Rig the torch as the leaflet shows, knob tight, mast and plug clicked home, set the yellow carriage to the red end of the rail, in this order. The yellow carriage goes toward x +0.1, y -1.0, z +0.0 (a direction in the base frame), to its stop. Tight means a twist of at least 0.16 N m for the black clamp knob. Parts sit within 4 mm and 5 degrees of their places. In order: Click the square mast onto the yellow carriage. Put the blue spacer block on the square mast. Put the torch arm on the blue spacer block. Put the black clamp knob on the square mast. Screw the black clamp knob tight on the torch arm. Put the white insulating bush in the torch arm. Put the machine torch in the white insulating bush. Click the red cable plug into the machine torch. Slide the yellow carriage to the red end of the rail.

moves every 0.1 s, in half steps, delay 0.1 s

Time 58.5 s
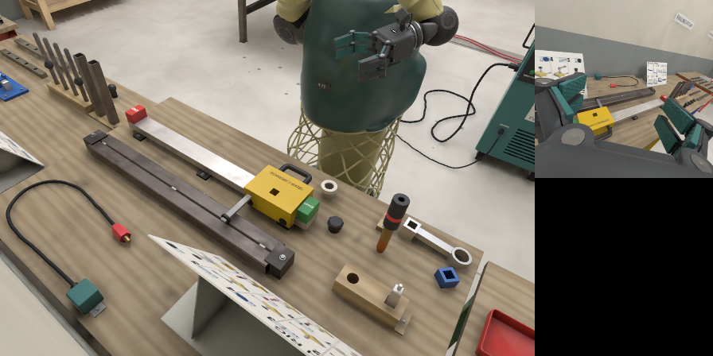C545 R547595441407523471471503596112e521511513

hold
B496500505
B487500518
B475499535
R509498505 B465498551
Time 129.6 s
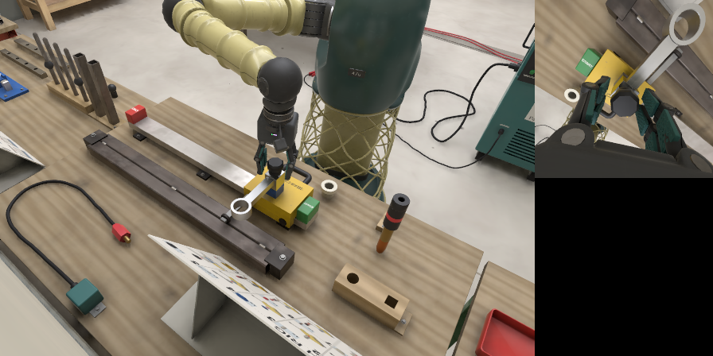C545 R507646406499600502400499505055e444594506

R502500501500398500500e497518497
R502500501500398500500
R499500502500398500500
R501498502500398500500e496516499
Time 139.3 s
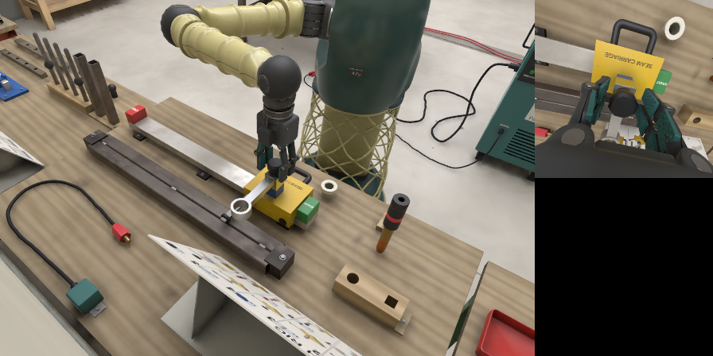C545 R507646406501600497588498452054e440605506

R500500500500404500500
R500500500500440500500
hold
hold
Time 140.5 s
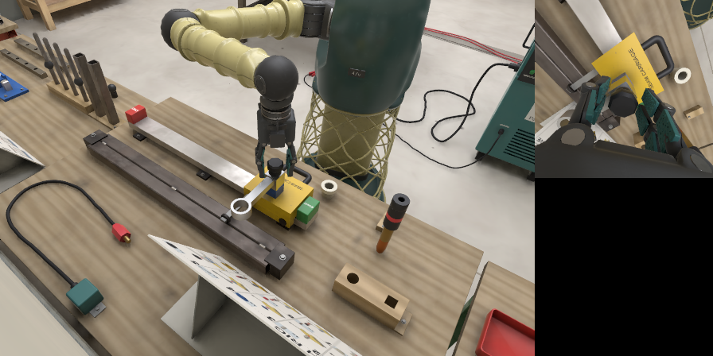C545 R507646406502600498600498506054e440606506

hold
hold
hold
R502500501500522500500e501504498
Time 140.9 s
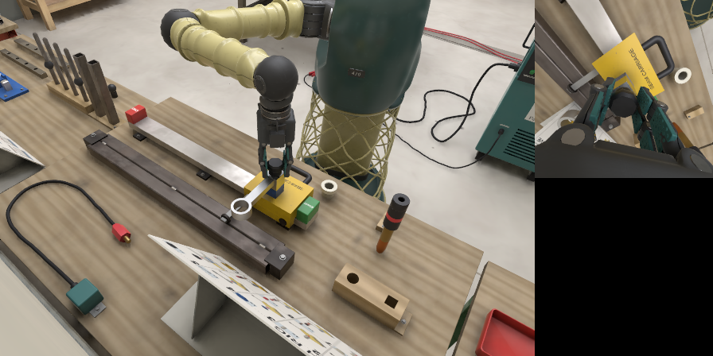C545 R507646406502600498600498506039e440606506

R504500499500562500500
R504502499500592500500
R504502499500600500500e502490501
R504502499500602500500
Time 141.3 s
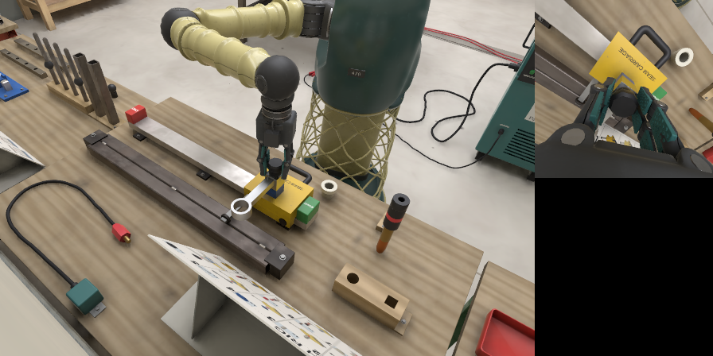C545 R507646406501600497591498458039e441605506

R504502499498602499500
R504502499498602499500e505488497
R502502499500602500500
R502502499500602500500
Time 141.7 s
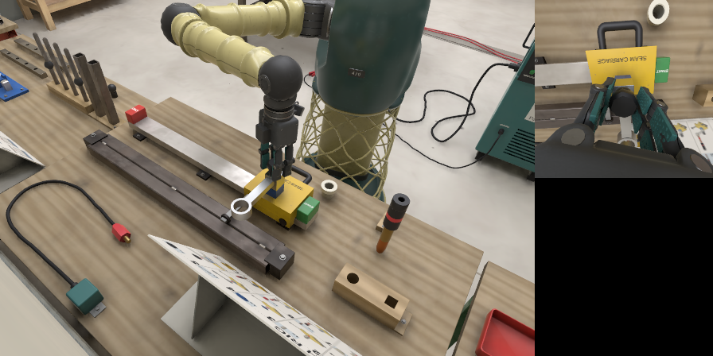C545 R507647406498600498537498407039e442602506

R502502499498602499500e505490497
R502502499498604499500
R502502499500604500500
R502502499500604500500e505490497
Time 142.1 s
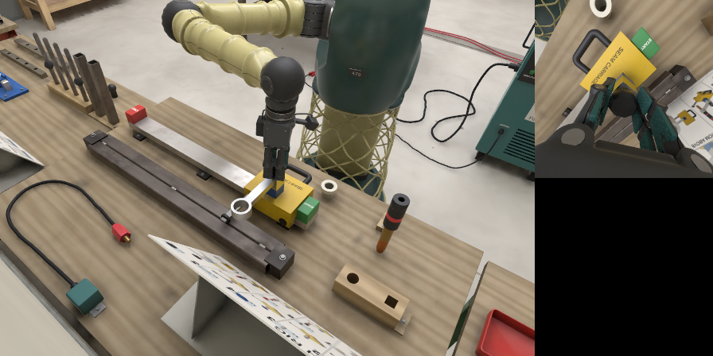C545 R507647406497600500461498408039e443598505

R502502499500606500500
R502502501500606500500
R502502501500606500500e504488499
R502502501500606500500
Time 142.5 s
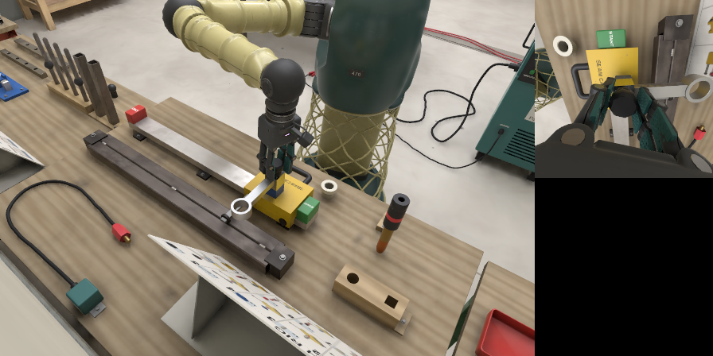C545 R507647406497600502407498463039e444596505

R502502501500606500500
R502502501500606500500e501490502
R502502501500604500500
R502502501500604500500
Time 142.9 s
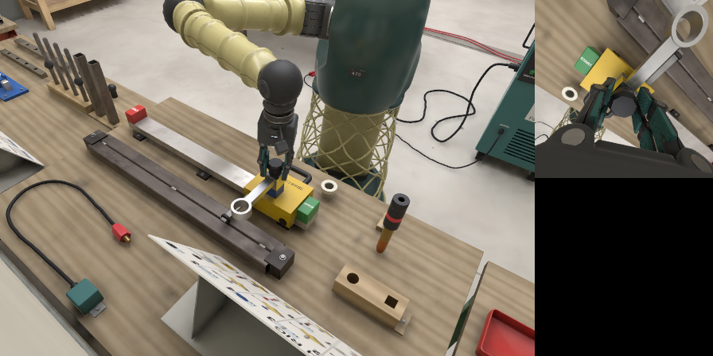C545 R507647406500600504408498540039e444593506

R502502501500604500500e501486504
R502502501500592500500
R502502501500578500500
R502502501500564500500
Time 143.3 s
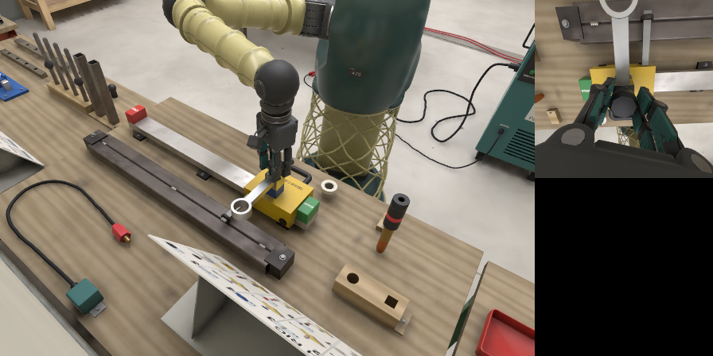C545 R506647406502600503457498590039e445589507

R502502501500554500500
R502502501500544500500e499498502
R502502501500534500500
R502502501500526500500
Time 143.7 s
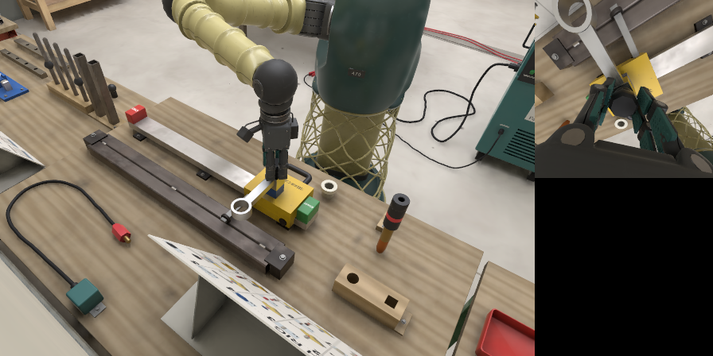C545 R506647406503600503493498600039e444588508

R504502501500520500500
R504502501500512500500
hold
hold
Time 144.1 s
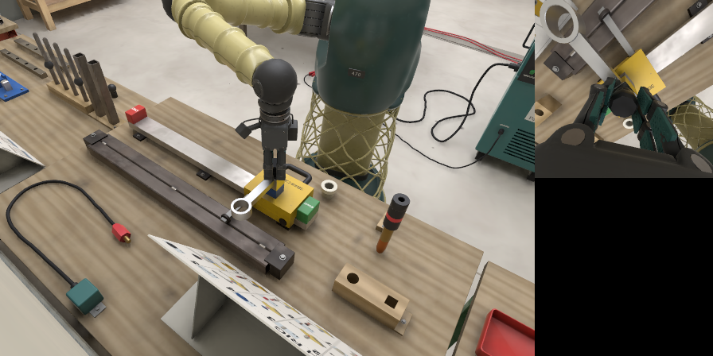C545 R506647406503600502505498600039e445587508

R502500501500500500500
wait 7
R502500501500500500522
hold
hold
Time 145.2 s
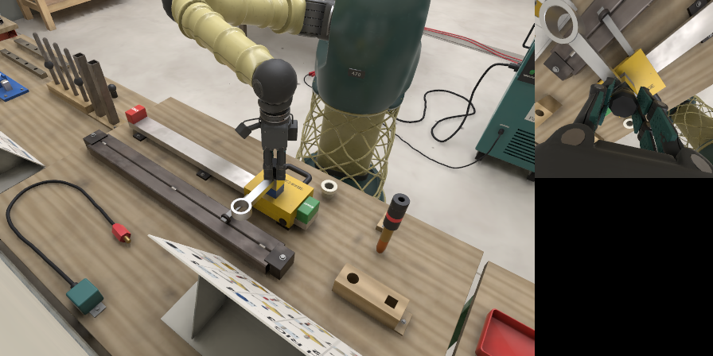C545 R507647406503600502505498600053e445587508

hold
R500498500
R500484500499498502500
R502462501498496501500
